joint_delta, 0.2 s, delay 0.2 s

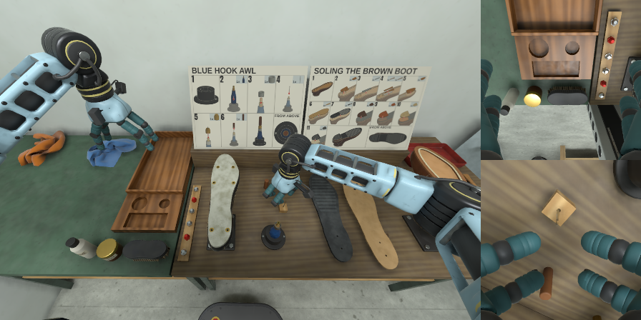R joints 65 37 -81 97 -110 86 109, 466 -130 69, 0 0 -100, -65 76 0, 28, tips 19 -22 109, 19 22 109, -19 22 109, -19 -22 109. L joints 78 55 -58 93 -96 113 -56, 497 313 286, 0 0 -100, 0 -100 0, 112, tips 19 66 131, 19 -66 131, -19 -66 131, -19 66 131. Torso joints 726. Base. Camera 134 3 624, 67 1 -74, 2 -100 0

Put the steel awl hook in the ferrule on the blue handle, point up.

R497500497499493494499500t500500500i500500500m500499500r500500500 L500500500499500500500500
